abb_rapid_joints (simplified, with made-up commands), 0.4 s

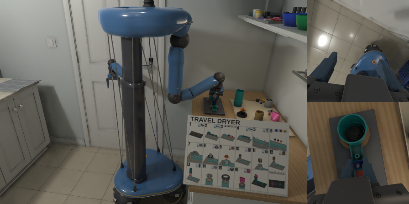R joints 30 -8 125 25 -105 -59, 403 -298 885, 34 27 -90, 62 -79 0, 23. L joints 90 0 110 0 -110 -37, 79 564 830, 0 0 -100, 80 -60 0, 94. Torso joints 678. Base. Camera -923 -1092 1547, 61 67 -42, 74 -67 0
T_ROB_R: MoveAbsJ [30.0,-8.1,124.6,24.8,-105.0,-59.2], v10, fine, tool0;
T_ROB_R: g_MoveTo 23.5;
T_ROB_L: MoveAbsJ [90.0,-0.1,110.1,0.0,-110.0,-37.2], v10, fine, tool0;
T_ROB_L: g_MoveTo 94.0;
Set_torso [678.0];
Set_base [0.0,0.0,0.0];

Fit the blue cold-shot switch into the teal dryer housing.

T_ROB_R: MoveAbsJ [29.9,-8.0,125.2,24.7,-105.8,-58.7], v10, fine, tool0;
T_ROB_R: g_MoveTo 0.3;
T_ROB_L: MoveAbsJ [90.1,0.0,110.1,0.0,-110.1,-37.3], v10, fine, tool0;
Set_base [0.1,0.0,0.0];
